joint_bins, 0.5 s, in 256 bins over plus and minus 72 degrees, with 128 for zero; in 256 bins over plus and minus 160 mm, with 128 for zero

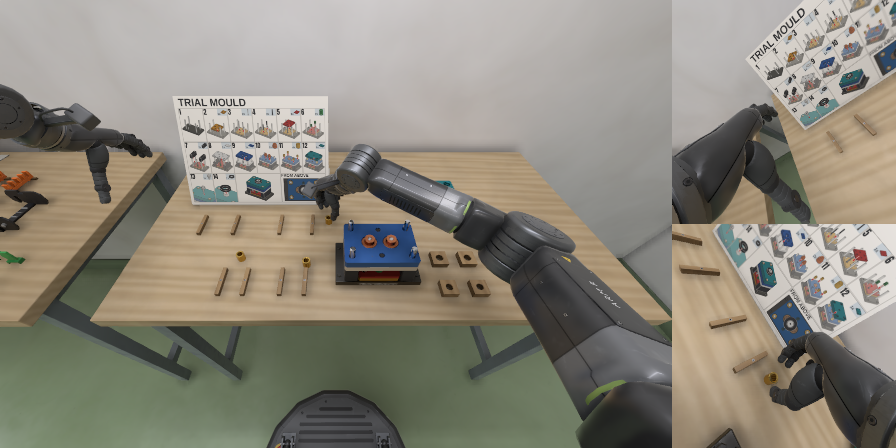R joints 72 16 -72 80 50 -65 32, 575 22 50, 0 0 -100, 86 51 0, 39, tips 15 20 124, 23 74 125, 6 74 126, -10 40 67, -21 39 60. L joints 98 74 -83 93 79 -68 21, 520 441 204, 1 0 -100, -100 -1 -1, 96, tips 15 31 112, 21 -123 112, 4 -124 113, -13 -124 110, -29 -120 89. Torso joints 299. Base. Head 0 46. Camera 91 2 529, 67 0 -74, 0 -100 0

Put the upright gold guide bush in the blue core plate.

124 128 127 126 124 132 128 106 128 128 128 128 128 128 128 128 128 128 127 128 128 128 128 128 128 128 128 128 128 128 255 128 128 128 128 128 128 128 128 128 128 128 128 128 128 128 128 128 128 128 128 128
